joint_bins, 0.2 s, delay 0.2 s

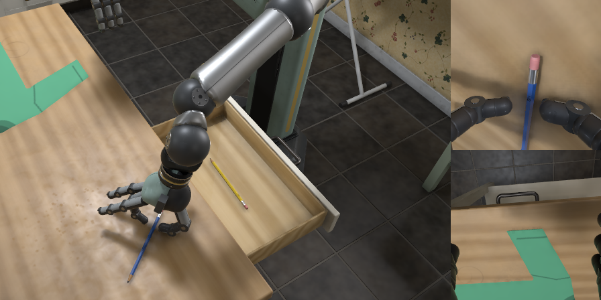R joints 137 -15 -133 55 -78 68 58, 577 35 1033, 0 0 -100, 0 100 0, 126, tips 0 -75 145, 23 74 147, 0 74 147, -23 74 147. L joints -60 143 20 47 -39 48 68, 711 560 866, 30 -5 -95, -62 75 -24, 23, tips 0 21 128, 23 -102 129, 0 -19 131, -23 -101 131. Torso joints 548. Camera 936 1043 1709, -42 -52 -75, -83 55 8

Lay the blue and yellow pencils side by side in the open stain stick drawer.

128 128 128 128 128 128 128 255 128 128 128 128 128 128 128 128 128 128 128 128 128 128 128 128 128 128 128 20 128 127 128 128 128 128 128 131 128 128 128 128 128
